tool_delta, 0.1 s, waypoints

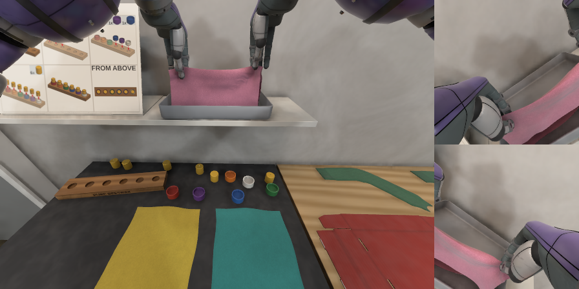R 95 42 409, 0 100 9, 1 -9 100, 0, tips 16 44 122, 18 56 125, 4 48 125, -12 47 122. L -91 64 410, 0 100 8, -1 8 -100, 1, tips 16 -40 122, 21 -55 124, 4 -58 124, -13 -54 122. Base. Head 0 35. Camera 536, 0 57 82, 100 0 0

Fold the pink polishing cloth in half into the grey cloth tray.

R500500509497500500500t503525487i501482492m501490495r500500500 L500500510503500500499t500499500i500503499m500499500r500499500 B499500500
